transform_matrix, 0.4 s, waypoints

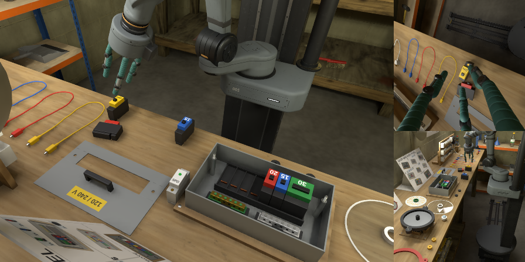R 407 -315 973, -1 -44 -90, -90 40 -19, 61. Camera 933 198 1401, -68 -32 -66, -45 89 3
matrix: -0.440 -0.898 -0.007 0.407 -0.806 0.398 -0.439 -0.315 0.397 -0.187 -0.899 0.973; gripper: 0.061

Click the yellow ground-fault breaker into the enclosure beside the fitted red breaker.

matrix: -0.505 -0.863 -0.005 0.412 -0.736 0.433 -0.521 -0.339 0.452 -0.259 -0.854 0.915
